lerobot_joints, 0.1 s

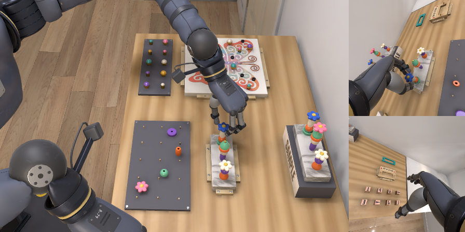R joints 96 45 -76 102 -112 87 -125, 588 -185 244, 0 0 -100, 100 0 0, 96, tips 15 -12 123, 21 106 124, 4 106 125, -13 107 122, -28 104 102. L joints 107 57 -119 96 84 -39 22, 605 282 85, 0 0 -100, -93 36 0, 30, tips 16 -23 124, 24 -67 125, 6 -69 126, -9 -40 58, -22 -40 53. Torso joints 620. Camera 782 -426 890, -28 62 -73, 91 41 0
{"right_j1.pos": 96.4, "right_j2.pos": 45.0, "right_j3.pos": -76.0, "right_j4.pos": 102.4, "right_j5.pos": -112.4, "right_j6.pos": 86.6, "right_j7.pos": -124.5, "right_grip.pos": 100, "right_thumb_x.pos": 15.0, "right_thumb_y.pos": -12.0, "right_thumb_z.pos": 123.1, "right_index_x.pos": 21.1, "right_index_y.pos": 105.6, "right_index_z.pos": 124.2, "right_middle_x.pos": 4.0, "right_middle_y.pos": 106.3, "right_middle_z.pos": 125.3, "right_ring_x.pos": -12.5, "right_ring_y.pos": 106.7, "right_ring_z.pos": 121.6, "right_little_x.pos": -28.2, "right_little_y.pos": 104.4, "right_little_z.pos": 102.2, "left_j1.pos": 106.9, "left_j2.pos": 57.2, "left_j3.pos": -118.8, "left_j4.pos": 96.2, "left_j5.pos": 84.2, "left_j6.pos": -39.5, "left_j7.pos": 22.1, "left_grip.pos": 31, "left_thumb_x.pos": 15.6, "left_thumb_y.pos": -23.4, "left_thumb_z.pos": 124.3, "left_index_x.pos": 24.5, "left_index_y.pos": -67.4, "left_index_z.pos": 125.3, "left_middle_x.pos": 6.0, "left_middle_y.pos": -68.6, "left_middle_z.pos": 125.7, "left_ring_x.pos": -9.5, "left_ring_y.pos": -40.1, "left_ring_z.pos": 57.8, "left_little_x.pos": -21.9, "left_little_y.pos": -39.8, "left_little_z.pos": 52.6, "t1.pos": 620.4}

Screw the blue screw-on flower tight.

{"right_j1.pos": 96.4, "right_j2.pos": 45.0, "right_j3.pos": -76.1, "right_j4.pos": 102.4, "right_j5.pos": -112.5, "right_j6.pos": 86.5, "right_j7.pos": -124.5, "right_grip.pos": 100, "right_thumb_x.pos": 14.9, "right_thumb_y.pos": -12.0, "right_thumb_z.pos": 123.1, "right_index_x.pos": 21.1, "right_index_y.pos": 105.6, "right_index_z.pos": 124.3, "right_middle_x.pos": 3.9, "right_middle_y.pos": 106.3, "right_middle_z.pos": 125.3, "right_ring_x.pos": -12.6, "right_ring_y.pos": 106.7, "right_ring_z.pos": 121.6, "right_little_x.pos": -28.2, "right_little_y.pos": 104.3, "right_little_z.pos": 102.2, "left_j1.pos": 105.4, "left_j2.pos": 55.9, "left_j3.pos": -116.4, "left_j4.pos": 100.5, "left_j5.pos": 66.5, "left_j6.pos": -48.8, "left_j7.pos": 53.1, "left_grip.pos": 36, "left_thumb_x.pos": 15.5, "left_thumb_y.pos": -21.4, "left_thumb_z.pos": 124.4, "left_index_x.pos": 24.5, "left_index_y.pos": -71.1, "left_index_z.pos": 125.3, "left_middle_x.pos": 6.0, "left_middle_y.pos": -71.5, "left_middle_z.pos": 125.7, "left_ring_x.pos": -9.5, "left_ring_y.pos": -40.2, "left_ring_z.pos": 58.8, "left_little_x.pos": -21.3, "left_little_y.pos": -39.8, "left_little_z.pos": 53.7, "t1.pos": 620.7}
